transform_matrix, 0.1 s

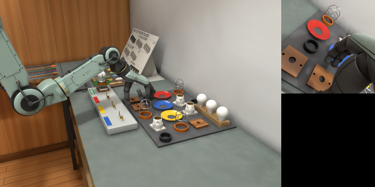R 570 229 48, 0 0 -100, 98 19 0, 72, tips 19 11 149, 30 102 150, 8 102 150, -13 49 80. Base. Camera 419 -762 512, 15 91 -39, 98 -17 -3
matrix: -0.195 0.981 -0.004 0.570 0.981 0.195 0.000 0.229 0.001 -0.004 -1.000 0.048; gripper: 0.072; thumb: 0.019 0.011 0.149; index: 0.030 0.102 0.150; middle: 0.008 0.102 0.150; ring: -0.013 0.049 0.080
base: 0.000 0.000 0.000

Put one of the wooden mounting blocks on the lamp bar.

matrix: -0.194 0.981 -0.001 0.570 0.981 0.194 0.004 0.229 0.004 0.000 -1.000 0.046; gripper: 0.073; thumb: 0.020 0.011 0.149; index: 0.030 0.101 0.150; middle: 0.008 0.101 0.150; ring: -0.014 0.049 0.080
